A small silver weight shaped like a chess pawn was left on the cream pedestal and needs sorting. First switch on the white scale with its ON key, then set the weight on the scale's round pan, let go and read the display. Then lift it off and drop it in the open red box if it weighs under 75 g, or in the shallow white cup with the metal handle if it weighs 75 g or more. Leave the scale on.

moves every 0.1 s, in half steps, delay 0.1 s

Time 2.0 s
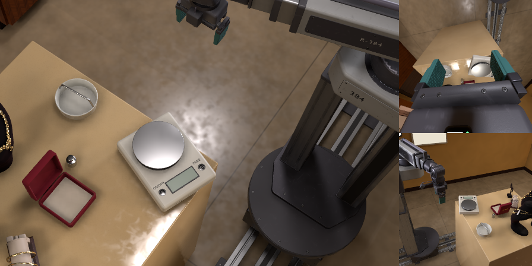C565 R519826469500600500583500444094e543777462

hold
R499500490502510499500
R499500475503524497500
R499500459507542494500
R497500447508558491500
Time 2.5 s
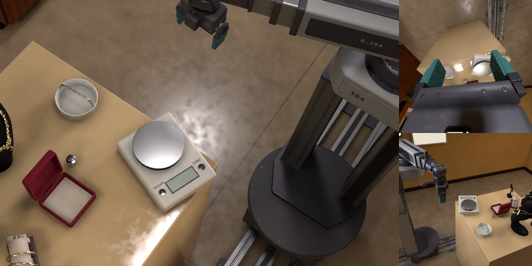C565 R519826465502600502575500434094e543777459

R494498437507566490500
R493498433507568488500
R491498434504568486500
R491496434502568487500
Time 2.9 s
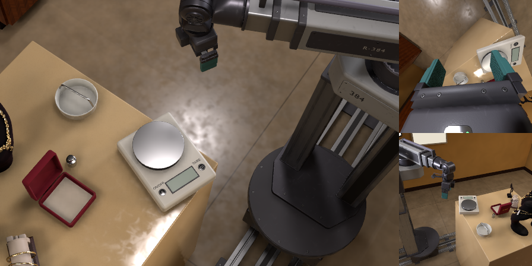C565 R518826452511599505536501407094e538777448

R489496432500568485500
R489496432498568486500
R487494433496568487500
R485494434494568487460
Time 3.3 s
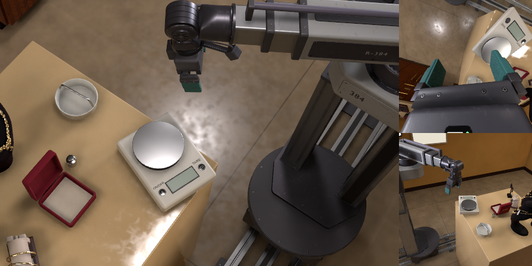C565 R516825437522598497486501401094e531777439

R483494434494568487460
R483492434492568488460
R481492435488568489500
R481490435487568491500
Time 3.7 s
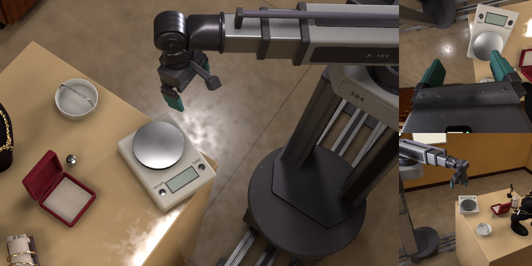C565 R513824423526595482440501420089e526777434

R480490437487570491460
R480490437485570492460
R478490440484568494460
R478490440484568496460
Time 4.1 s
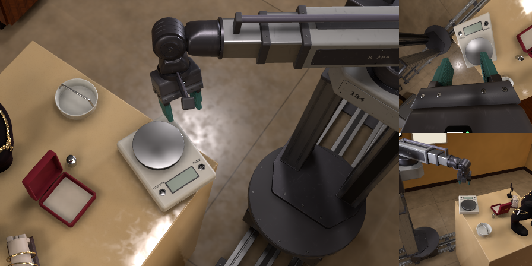C565 R508821408515590460406501466049e526777429

R478488444485568500460
R478488444485570500460
R480486445484570502500
R480486445485570504500
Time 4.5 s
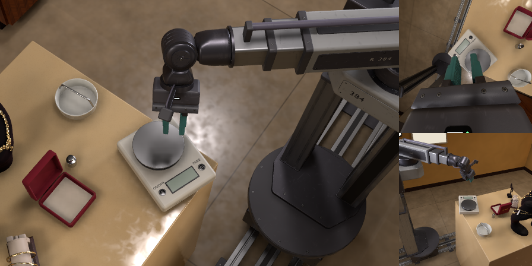C565 R504819396493586449401501516013e532777424

R481484447485568506500
R479484450486568508500
R482484453488564510500
R486486458490556509500
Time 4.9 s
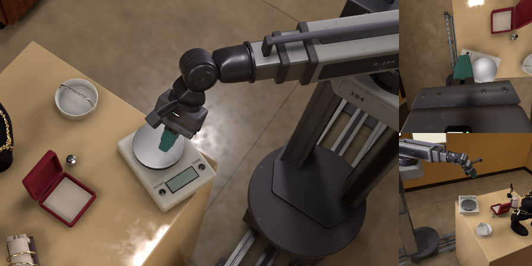C565 R500817386467581451417501556000e539777417

R489488468492544509500
R492490479496530507500
R495494489497518505500
hold
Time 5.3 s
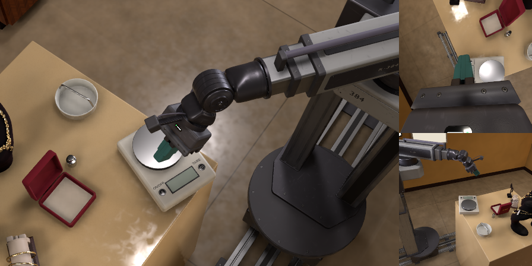C565 R498815380451577459437500577000e546777409

hold
hold
R500502500
R500510500e500510500
R500522500e500522500
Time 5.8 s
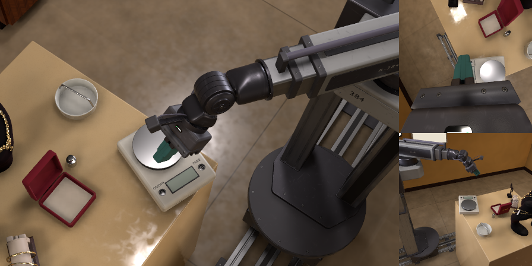C565 R498815380450576460438500578000e546777408

R500532500e500532500
R500542500e499540498
R500552500e497544497
R500560500e494546495
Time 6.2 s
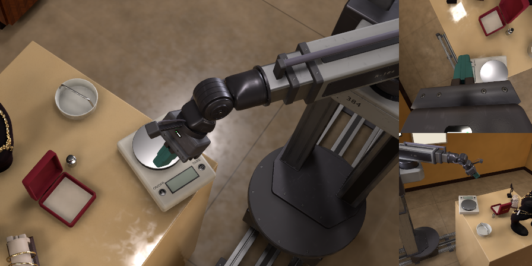C565 R498822380450577460438500578000e546784408

R500556500e497544497
R500554500e499544498
R500552500e500544500
R500556500e499546498
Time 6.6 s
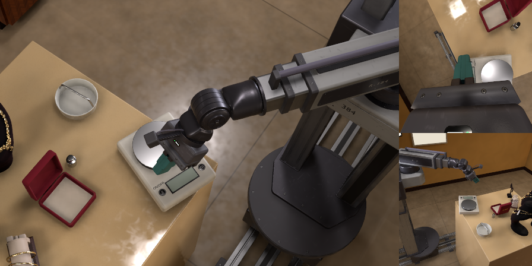C565 R498833380451578461438500578000e546794407

R500554500e499544498
R500554500e499544498
R500552500e500546500
R500554500e499546498
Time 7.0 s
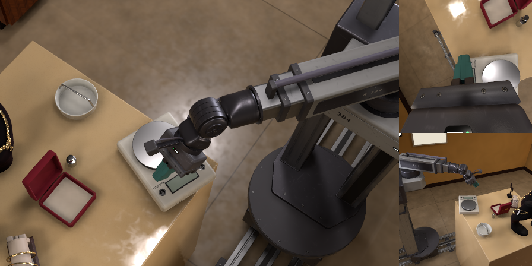C565 R498843380451578461438500578000e546804407

R500554500e499544498
R500554500e499544498
R500554500e500546500
R500554500e499544498
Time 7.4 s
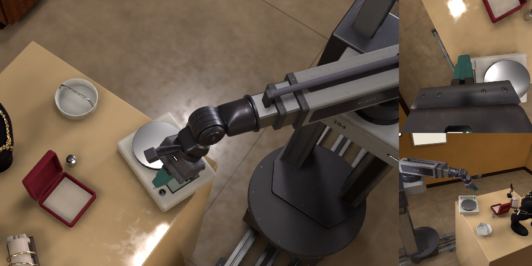C565 R498854380451578461438500578000e546816407

R500554500e499546498
R500554500e499544498
R500550500e502544499
R500540500e505544503
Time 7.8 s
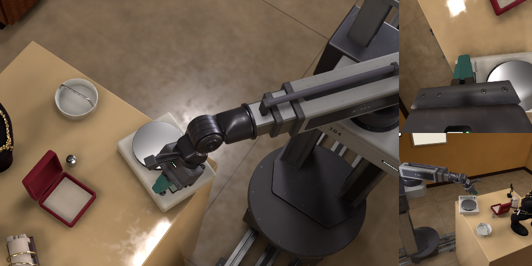C565 R498863380451578461438500578000e546824407

R500528500e505532503
R500512500
hold
hold
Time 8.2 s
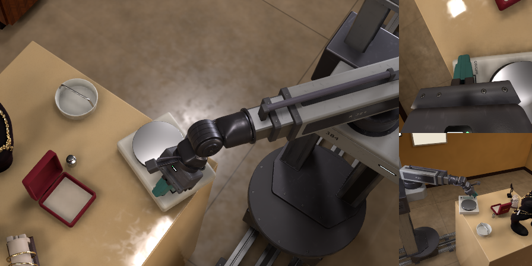C565 R498868380450576460438500578000e546830408

hold
hold
R500504500501500498500
R498510499505500494500
R498510499506500492500
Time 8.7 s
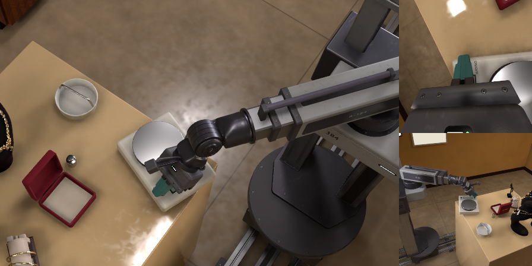C565 R498868380451577461438500578000e546830408

R498508499506500492500
R499506498
R500506500503500497500
R500506500503500497500
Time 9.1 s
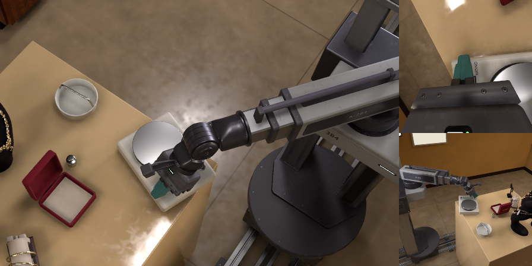C565 R498870380454581463438500578000e544830406

R500504500503500497500
R500500500500500500500
hold
hold
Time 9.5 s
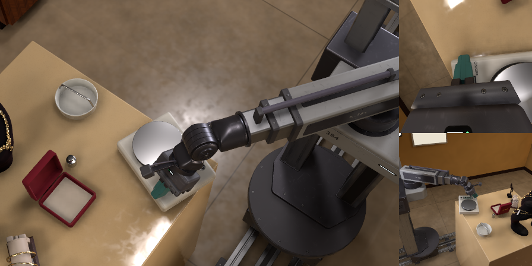C565 R498870380454581464438500578000e543830406

hold
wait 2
R500494500495500506500
R497486503490500509540
R480484510491496511540
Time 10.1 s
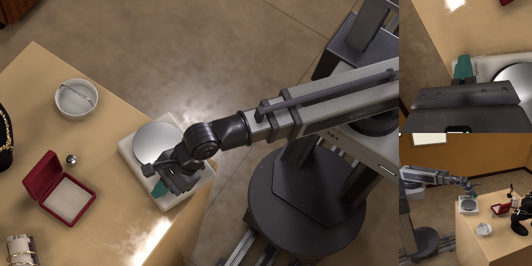C565 R498869380452579462438500578000e544830406

R457486518493494510540
R433492528495490506540
R418498534498486501540
R411500536500486500534
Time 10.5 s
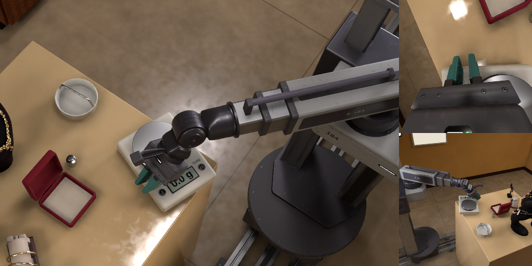C565 R485867385452575455432500573024e532830413

R409500539500486500500
R411498538500486500500
R411498538500486500500
R409500539501486502500
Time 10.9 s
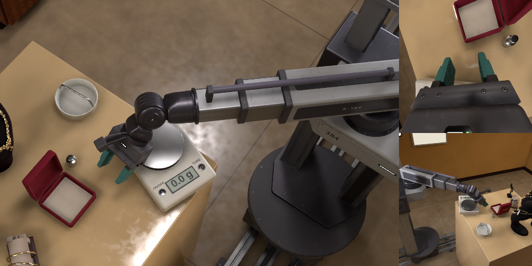C565 R465867393457575450425501566049e511830421

R411502538500486500500
R422506533503488497500
R433510528507490496500
R450512521511494495500
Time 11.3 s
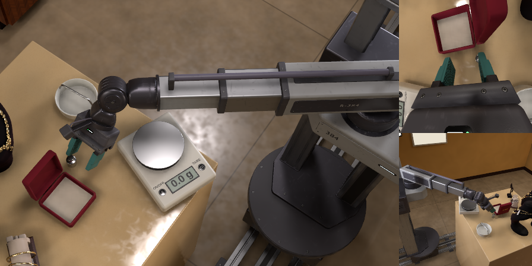C565 R450868399462576447419501559049e495830426

R467512514510496493500
R483508507
hold
hold
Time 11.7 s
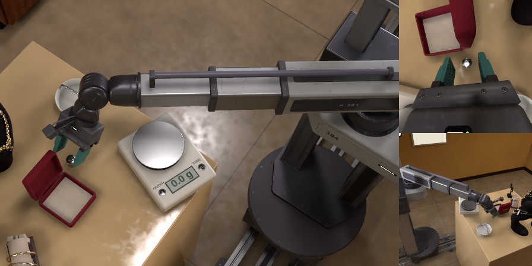C565 R443870402467580451418500557049e485830428

hold
R500502500
R500510500e500510500
R500526500e500526500
R500540500e500538500
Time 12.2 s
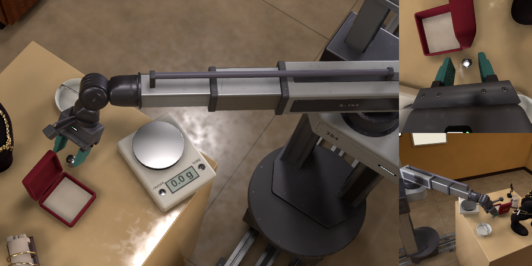C565 R443870402466580451418500557049e485831428

R500544500e500544500
R500534500e500534500
R500516500e500516500
hold
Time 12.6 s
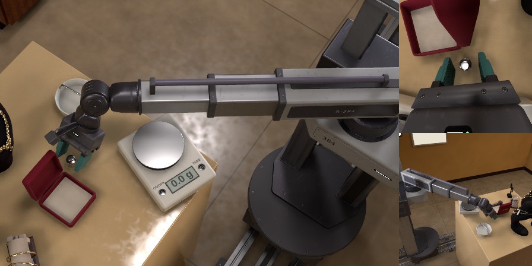C565 R443879402466580451418500557049e485840428

hold
R500500500500500500460
R500500500500500500460
R500500500500500500460
hold
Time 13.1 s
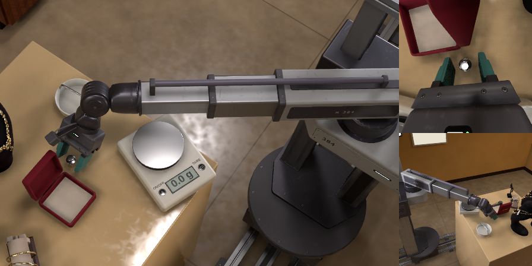C565 R443879402466580451418500557049e485840428

R500500500500500500460
R500500500500500500464
hold
hold
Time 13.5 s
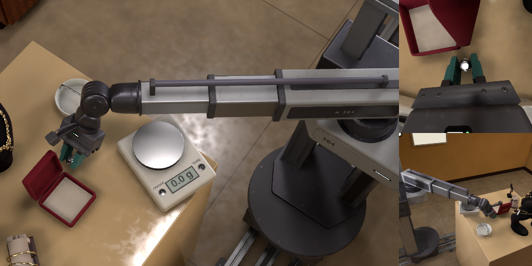C565 R444879402466580451418500557024e485840428

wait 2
R500496500
R500484500e500484500
R500466500e500468500
R500452500e501456502
